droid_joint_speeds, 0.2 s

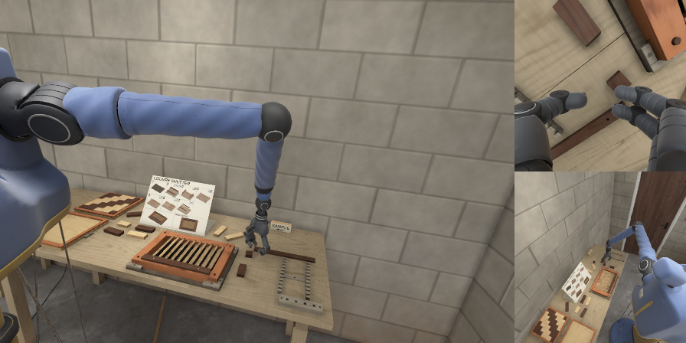R joints 29 96 -76 92 -41 5 59, 372 -865 61, 4 3 -100, 87 49 5, 37, tips 0 -30 159, 15 29 160, -15 29 160. Torso joints 922. Base. Camera -637 -641 790, 94 -18 -29, -16 -98 9

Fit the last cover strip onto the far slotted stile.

[0.02, -0.08, 0.01, -0.29, -0.01, 0.11, 0.59, 0.76, 0.000, 0.000, 0.000, 0.000, 0.000, 0.000, 0.000, 0.000, 0.000, 0.000, 0.000, 0.000, 0.00]
